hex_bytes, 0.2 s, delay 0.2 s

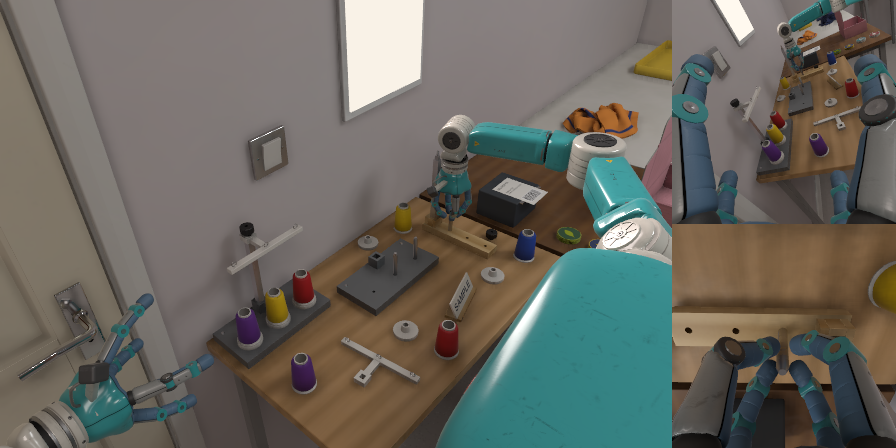R 240 748 1082, 1 100 1, -4 -1 100, 16, tips 0 -14 123, 15 0 123, 0 15 123, -15 0 124. L -235 496 442, 57 11 82, 79 -33 -51, 126, tips 0 73 123, 73 0 123, 0 -73 123, -73 0 123. Base. Camera 821, -3 58 82, 100 5 0

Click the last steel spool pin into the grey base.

7FB8027EE800800800FFF8008268017DF8008018007D1801827800802800800800800800800000800800800800800800800800800800800800800800800
